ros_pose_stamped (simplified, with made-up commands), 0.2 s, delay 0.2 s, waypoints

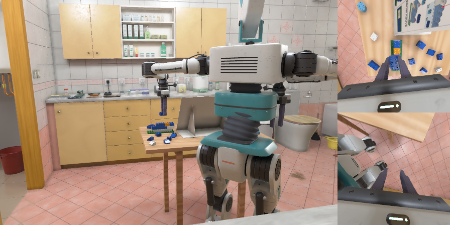R 259 -101 145, 0 0 -100, 83 -56 0, 46. L 207 644 138, 0 -1 -100, -56 -83 0, 30. Base. Camera -1121 -418 475, 78 60 -19, 61 -79 -1
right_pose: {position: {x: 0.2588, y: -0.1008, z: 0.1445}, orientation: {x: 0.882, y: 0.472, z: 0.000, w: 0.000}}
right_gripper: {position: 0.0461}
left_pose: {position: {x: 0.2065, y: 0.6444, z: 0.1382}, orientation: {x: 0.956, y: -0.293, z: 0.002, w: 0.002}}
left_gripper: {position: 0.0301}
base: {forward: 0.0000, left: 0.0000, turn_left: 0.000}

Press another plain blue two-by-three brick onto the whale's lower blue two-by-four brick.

right_pose: {position: {x: 0.2587, y: -0.1004, z: 0.1444}, orientation: {x: 0.883, y: 0.470, z: 0.000, w: 0.000}}
left_pose: {position: {x: 0.1385, y: 0.6818, z: 0.1093}, orientation: {x: 0.938, y: -0.347, z: 0.001, w: 0.001}}
left_gripper: {position: 0.0000}
base: {forward: -0.0001, left: 0.0000, turn_left: 0.000}
